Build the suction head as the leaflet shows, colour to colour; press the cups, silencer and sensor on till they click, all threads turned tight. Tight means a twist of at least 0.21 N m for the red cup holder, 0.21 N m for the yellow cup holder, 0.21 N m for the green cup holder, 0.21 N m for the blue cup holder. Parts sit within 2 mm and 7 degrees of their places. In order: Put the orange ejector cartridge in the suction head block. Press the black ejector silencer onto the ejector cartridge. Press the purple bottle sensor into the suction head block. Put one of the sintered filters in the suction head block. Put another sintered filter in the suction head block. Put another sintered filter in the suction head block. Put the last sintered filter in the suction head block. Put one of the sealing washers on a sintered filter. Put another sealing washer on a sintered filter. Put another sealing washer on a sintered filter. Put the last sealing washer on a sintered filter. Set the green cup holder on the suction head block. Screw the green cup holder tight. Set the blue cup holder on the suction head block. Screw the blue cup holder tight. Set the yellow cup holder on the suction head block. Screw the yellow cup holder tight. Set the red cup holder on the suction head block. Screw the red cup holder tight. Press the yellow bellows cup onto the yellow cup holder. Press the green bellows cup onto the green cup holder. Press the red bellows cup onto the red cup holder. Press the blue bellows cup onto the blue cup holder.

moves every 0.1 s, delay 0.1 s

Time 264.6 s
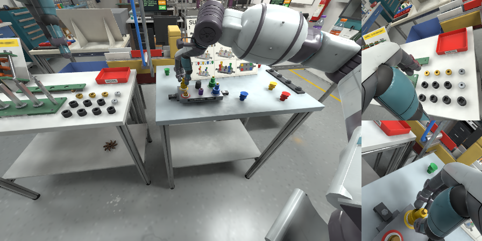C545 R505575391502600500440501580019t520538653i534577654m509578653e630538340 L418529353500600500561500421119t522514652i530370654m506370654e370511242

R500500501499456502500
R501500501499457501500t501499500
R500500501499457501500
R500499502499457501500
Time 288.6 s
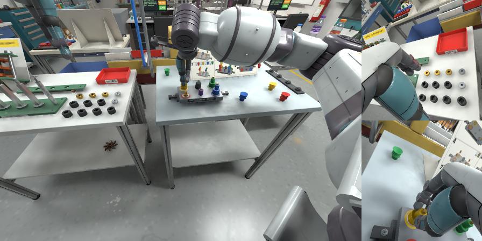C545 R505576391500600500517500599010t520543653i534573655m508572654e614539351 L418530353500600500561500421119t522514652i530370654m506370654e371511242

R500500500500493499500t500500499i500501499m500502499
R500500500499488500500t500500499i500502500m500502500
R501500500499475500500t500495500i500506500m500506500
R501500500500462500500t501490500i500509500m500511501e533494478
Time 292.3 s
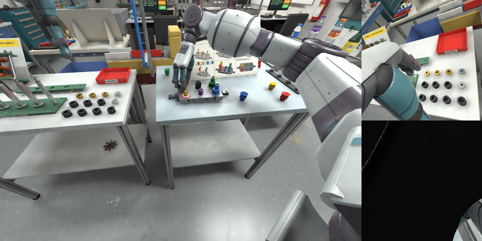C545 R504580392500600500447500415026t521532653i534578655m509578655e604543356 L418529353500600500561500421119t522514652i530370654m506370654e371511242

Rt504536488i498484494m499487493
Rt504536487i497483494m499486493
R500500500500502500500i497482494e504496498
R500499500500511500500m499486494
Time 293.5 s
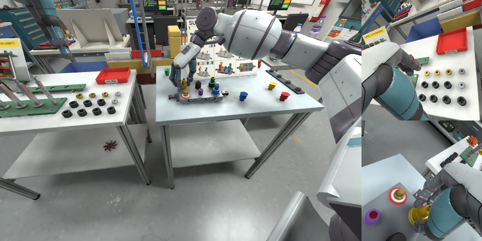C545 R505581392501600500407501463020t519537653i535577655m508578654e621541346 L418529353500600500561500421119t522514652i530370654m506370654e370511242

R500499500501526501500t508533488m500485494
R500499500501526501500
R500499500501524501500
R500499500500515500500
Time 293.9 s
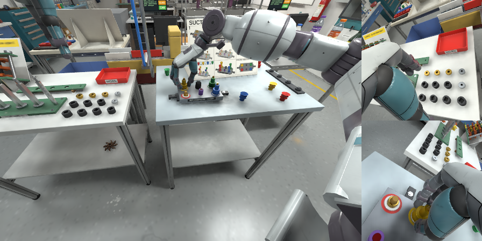C545 R505581392500600500400500498020t518537653i535576655m509578654e629539341 L418529353500600500561500421119t522514652i530370654m506370654e371511242

R499499500500506500500
Rt511533488m499484493
hold
R500499501
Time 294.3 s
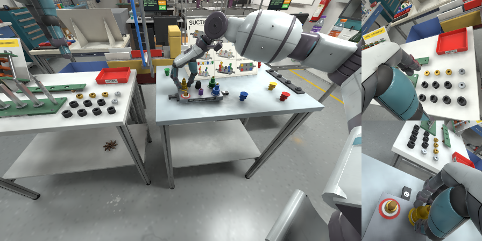C545 R505581391500600500400500507020t518537653i535576654m509578654e629539340 L418529353500600500561500421119t522514652i530370654m506370654e371511242

R500500501500506500500
R500500501500516500500
R500499500501523500500
R500500500501526500500
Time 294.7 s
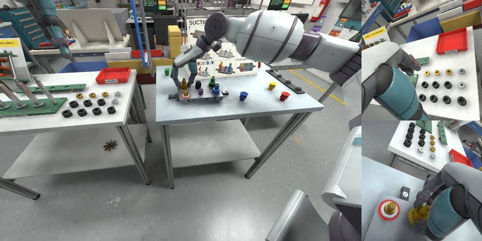C545 R505581392500600499402500520020t519537653i535576654m509578654e631538339 L418529353500600500561500421119t522514652i530370654m506370654e371511242

R500500501500526500500t511534488
R500499501500526500500
R501499501501526500500
R501500501501526500500t514534487
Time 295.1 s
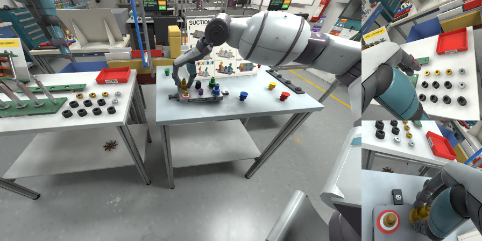C545 R505581391500600500415500552019t517537653i535575654m509579654e633538337 L418529353500600500561500421119t522514652i530370654m506370654e371511242

R501499502501520500500
R501499502500511500500
Rt517533488m498482492
hold
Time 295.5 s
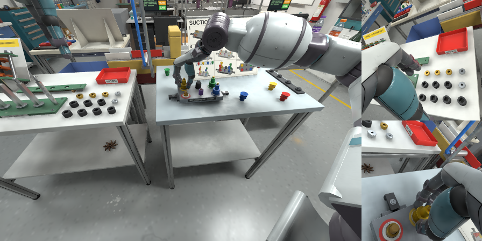C545 R505581391500600500427500569019t515537652i535575654m509579654e633538338 L418529353500600500561500421119t522514652i530370654m506370654e371511243

Rt518534487
R501500502500504499500
R501500502500513499500
R501500502500520500500t519534487i496485494e494497505
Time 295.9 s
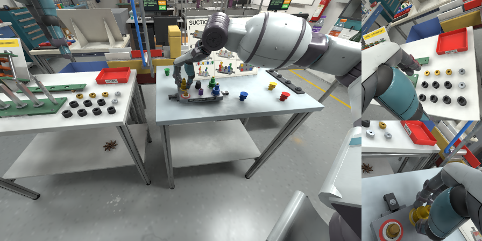C545 R504581391500600500431500573019t516537652i535575654m508579654e632538338 L418529353500600500561500421119t522514652i530370654m506370654e371511242

R501499502500516500500
hold
Rt521534487
hold
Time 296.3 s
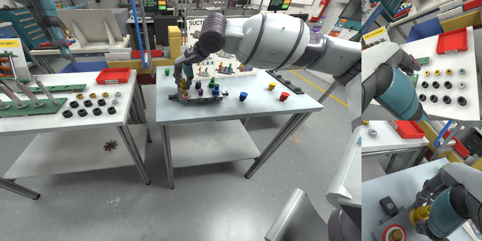C545 R504581391500600500440500580019t515537653i535574654m508580654e631538339 L418530353500600500561500421119t522514652i530370654m506370654e371511242

Rt517533488m499483492
Rt511516496i497493498m500492497
Rt500499500i500501500m500499500
Rm500501500
R502500502i500501500
Rt501500500m500501500
Rt501500500i500500499m500502500
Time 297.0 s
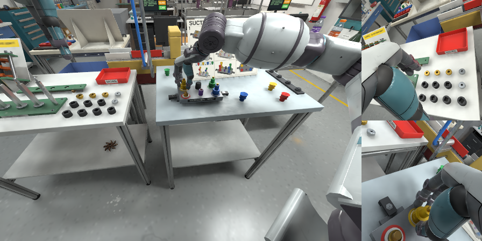C545 R505581392500600500442500581024t515534653i536577655m508581655e631538339 L418530353500600500561500421119t522514652i530370654m506370654e371511242

Rt501496500i499505499m500505500
Rt504492500i498510500m500508500
Rt505493500i498512500
Rt504497500i499506500m501503500
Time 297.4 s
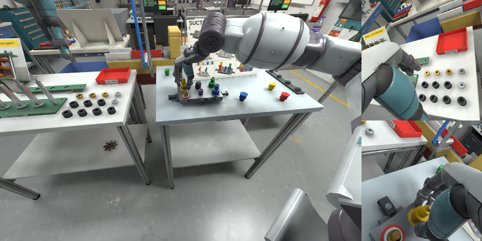C545 R505581392500600500442500581036t517529653i535585654m508587655e631538339 L418530353500600500561500421119t522514652i530370654m506370654e370511242

Rt503500500m501500500
Ri500499500
R500495500
R500487500
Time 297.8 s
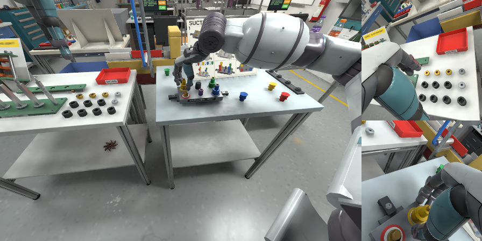C545 R505581392500600500442500581040t521528653i534588654m509588655e631538339 L418530353500600500561500421119t522514652i530370654m506370654e370511242

R501474500500501500500
R504462501500502500500
R517461506500504500500
R535470513500505500500
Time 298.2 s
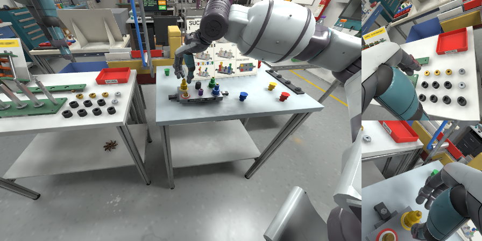C545 R507568393500600500444500583040t521528653i534588654m509588655e631536339 L418530353500600500561500421119t522514652i530370654m506370654e371511242

R550485518500506499500
R556494521500506500500
R557501521500506500500
R557502521500506500500
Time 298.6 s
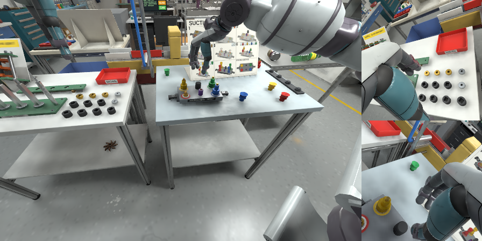C545 R528564400500600500451500587040t521528653i534588654m509588655e642535328 L418530353500600500561500421119t522514652i530370654m506370654e370511242

R556501521500507499500e525498472
R556501521500507499500e521500475
R556502521500506500500e519501475
R556502521500506500500e518500475
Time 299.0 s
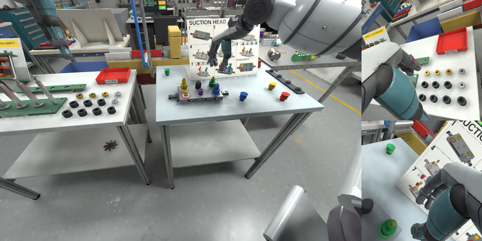C545 R550564408500600500459500591040t521528653i534588654m509588655e651534317 L418530353500600500561500421119t522514652i530370654m506370654e371511242

R557503521500506500500e516500477
R556502521500507499500
R556501521500507500500
R556502520500507499500
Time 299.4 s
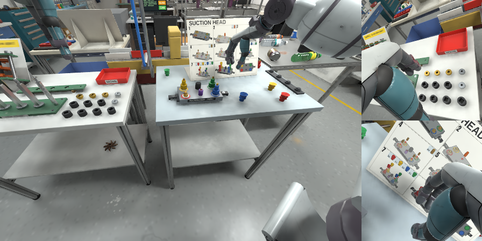C545 R573566417500600499467501594040t521528653i534588654m509588655e657534309 L418530353500600500561500421119t522514652i530370654m506370654e370511242

R556502521501506499500
R556502521501506499500e506501489
R556502520501506500500e506502489
R556502520500507500500e504503493
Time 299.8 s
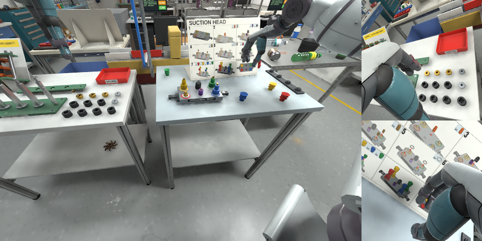C545 R595566425500600500475500597040t521528653i534588654m509588655e660533304 L418529353500600500561500421119t522514652i530370654m506370654e371511242

R556501521500507500500
R556502521500506499500
R556502522501506499500
R554502524501506499500
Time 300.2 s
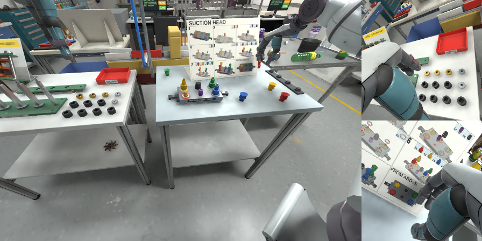C545 R617567434500600499484501599040t521528653i534588654m509588655e660534303 L418530353500600500561500421119t522514652i530370654m506370654e370511242

R546504532501507499500e491503517
R535505542501507499500
R519507552501506499500
R504508557500506499500
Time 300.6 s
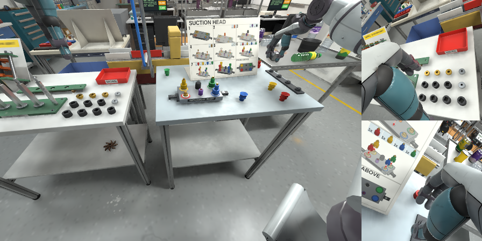C545 R633568449499600500492500600040t521528653i534588654m509588655e654534313 L418529353500600500561500421119t522514652i530370654m506370654e370511242

R494509555501506499500
R491510548501506499500
R493510535
R495510523501502498500
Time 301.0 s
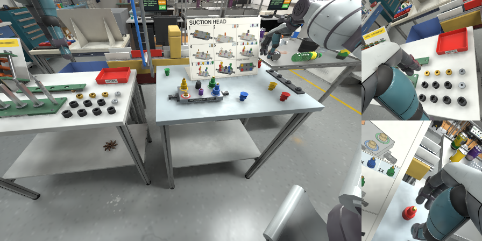C545 R631572468499600499499501600040t521528653i534588654m509588655e641535330 L418530353500600500561500421119t522514652i530370654m506370654e371511242

R497508511
R498504504501501499500
hold
hold
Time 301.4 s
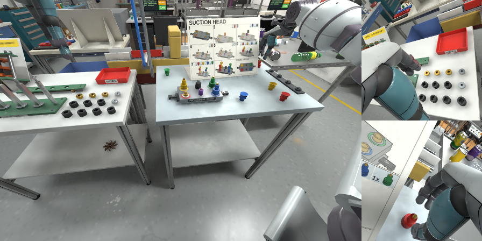C545 R631574471500600499501501600040t521528653i534588654m509588655e638536333 L418529353500600500561500421119t522514652i530370654m506370654e371511242

hold
R499507501t500501501m500497500
R498513502t500504501i500496501m500495500
R498520501t500505500
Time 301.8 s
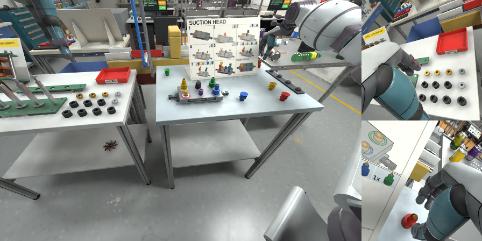C545 R630577471500600500501500600037t521529654i534588654m509586655e638536333 L418530353500600500561500421119t522514652i530370654m506370654e371511242

R499522501i500496500
R500519500t500506499i499498499m500497499
R500512500t500501500m499500500
Rm500501500
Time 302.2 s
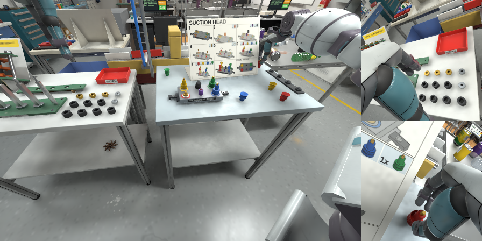C545 R630584471500600500501500600028t521535653i533583654m509582654e639537332 L418530353500600500561500421119t522514652i530370654m506370654e370511242

Rt500498500m500501500
hold
R500500500
hold
Rt500503500i500499500m500497500
Rt500505500i500497500m500495500
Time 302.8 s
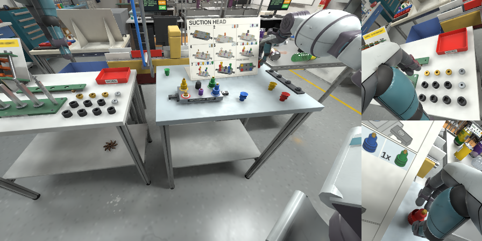C545 R630584471500600500501500600029t521533653i533583654m509583654e639537332 L418530353500600500561500421119t522514652i530370654m506370654e371511242

hold
Rt500504500i501497500m500495500
Rt500504500i501497500m500495500
Ri500497500m500495500
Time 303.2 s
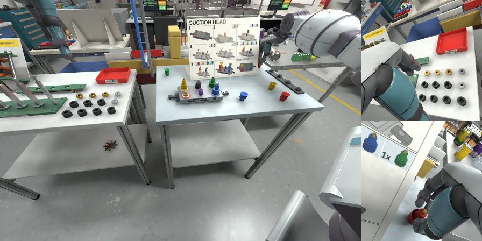C545 R630584471500600500501500600019t522539653i534580654m509576654e639537332 L418530353500600500561500421119t522514652i530370654m506370654e371511242

Rt500504500i500497500m500495500
Rt500504500i500497500m500495500
Rt500499500i500497501m500501500
Ri500497501m500501500
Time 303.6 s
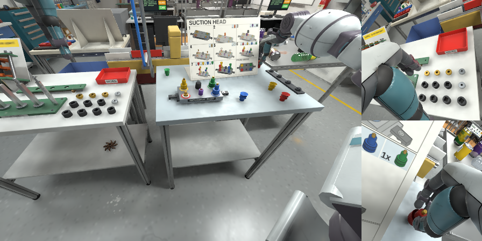C545 R630584471500600500501500600013t522541654i534576654m509573655e639537332 L418529353500600500561500421119t522514652i530370654m506370654e371511242

Ri500496500
Ri500494500
Ri500494500
Rt500501500i500499500m500499500
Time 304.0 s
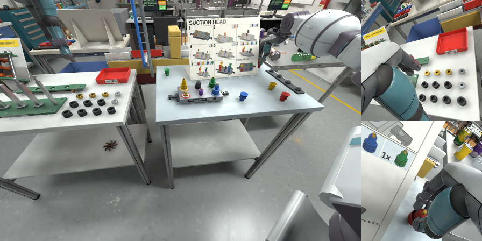C545 R630584471500600500501500600013t521539653i534571655m509574655e639537332 L418530353500600500561500421119t522514652i530370654m506370654e371511242

Rt500505499i499499499m500497499
Rt500506499
R500495500i499498499m500497499
R500487500t501506499i500497499
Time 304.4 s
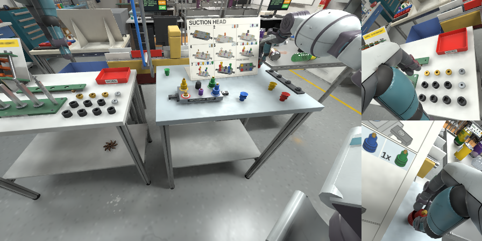C545 R630584471500600500501500600011t521541653i534572655m509573655e639537332 L418530353500600500561500421119t522514652i530370654m506370654e371511242

R500476497501499500500i500496499m500497499
R501465492500497500500t501507498
R503461481500494500500m499496498
R505463466500491500500
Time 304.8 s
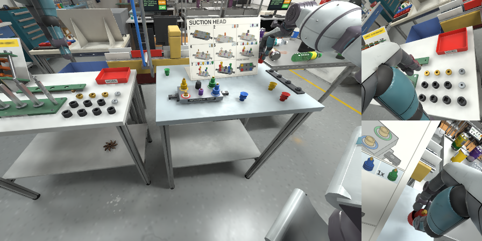C545 R630572468500600500497500600010t522542653i534571655m509573655e641535330 L418530353500600500561500421119t522514652i530370654m506370654e371511242

R501471454500490500500t500507498i499496498
R491477450499489500500t500508498i499495498m500495498e531498462
R475484453499489501500e524501469
R462490460499489501500i499496499
